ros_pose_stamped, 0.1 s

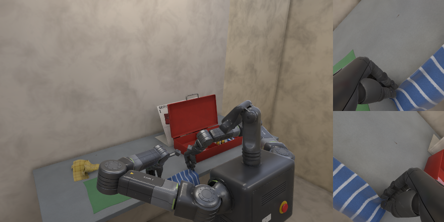R 470 -81 32, -16 0 -99, 98 14 -16, 0, tips 15 40 125, 22 53 126, 5 50 126, -13 47 122, -27 49 109. L 472 139 31, -15 0 -99, -98 14 15, 0, tips 15 -40 126, 25 -49 125, 3 -49 127, -13 -47 121, -28 -49 109. Base. Camera -382 650 782, 78 -52 -34, -56 -83 -1
right_pose: {position: {x: 0.4696, y: -0.0808, z: 0.0325}, orientation: {x: -0.654, y: -0.753, z: 0.053, w: 0.058}}
right_gripper: {position: 0.0000}
right_thumb: {thumb_x: 0.0154, thumb_y: 0.0403, thumb_z: 0.1253}
right_index: {index_x: 0.0223, index_y: 0.0528, index_z: 0.1262}
right_middle: {middle_x: 0.0046, middle_y: 0.0504, middle_z: 0.1264}
right_ring: {ring_x: -0.0126, ring_y: 0.0469, ring_z: 0.1218}
right_little: {little_x: -0.0273, little_y: 0.0489, little_z: 0.1094}
left_pose: {position: {x: 0.4723, y: 0.1393, z: 0.0310}, orientation: {x: 0.653, y: -0.754, z: -0.049, w: 0.057}}
left_gripper: {position: 0.0000}
left_thumb: {thumb_x: 0.0150, thumb_y: -0.0401, thumb_z: 0.1262}
left_index: {index_x: 0.0252, index_y: -0.0489, index_z: 0.1252}
left_middle: {middle_x: 0.0030, middle_y: -0.0491, middle_z: 0.1265}
left_ring: {ring_x: -0.0129, ring_y: -0.0472, ring_z: 0.1214}
left_little: {little_x: -0.0276, little_y: -0.0487, little_z: 0.1090}
base: {forward: 0.0000, left: 0.0000, turn_left: 0.000}

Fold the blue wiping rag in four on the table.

right_pose: {position: {x: 0.5025, y: -0.0813, z: 0.0294}, orientation: {x: -0.653, y: -0.752, z: 0.058, w: 0.063}}
right_gripper: {position: 0.0005}
right_thumb: {thumb_x: 0.0177, thumb_y: 0.0660, thumb_z: 0.1146}
right_index: {index_x: 0.0201, index_y: 0.0394, index_z: 0.1208}
right_middle: {middle_x: 0.0049, middle_y: 0.0421, middle_z: 0.1221}
right_ring: {ring_x: -0.0126, ring_y: 0.0476, ring_z: 0.1218}
right_little: {little_x: -0.0271, little_y: 0.0497, little_z: 0.1094}
left_pose: {position: {x: 0.5043, y: 0.1398, z: 0.0277}, orientation: {x: 0.652, y: -0.753, z: -0.057, w: 0.065}}
left_thumb: {thumb_x: 0.0174, thumb_y: -0.0686, thumb_z: 0.1147}
left_index: {index_x: 0.0195, index_y: -0.0358, index_z: 0.1196}
left_middle: {middle_x: 0.0044, middle_y: -0.0411, middle_z: 0.1224}
left_ring: {ring_x: -0.0129, ring_y: -0.0471, ring_z: 0.1214}
left_little: {little_x: -0.0276, little_y: -0.0486, little_z: 0.1090}
